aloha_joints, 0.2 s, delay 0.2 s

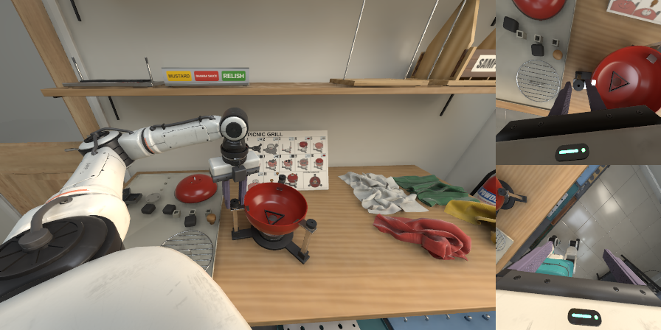R joints 153 35 -111 99 -39 101 -121, 336 -161 1257, 0 0 -100, 0 -100 0, 128. L joints 86 83 -72 123 91 -104 112, 351 401 1019, 3 11 -99, 96 -29 0, 35. Torso joints 388. Base. Head 50 30. Camera 128 69 1382, 56 66 -50, 77 -64 0
[1.498, 1.451, -1.265, 2.143, 1.585, -1.820, 1.958, 0.27, 2.670, 0.618, -1.945, 1.736, -0.673, 1.762, -2.107, 1.00, 0.388, 0.000, 0.000, 0.000, 0.873, 0.522]

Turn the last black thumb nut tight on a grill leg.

[1.513, 1.455, -1.278, 2.065, 1.656, -1.813, 2.602, 0.27, 2.670, 0.617, -1.944, 1.733, -0.672, 1.765, -2.108, 1.00, 0.387, 0.000, 0.000, 0.000, 0.872, 0.522]
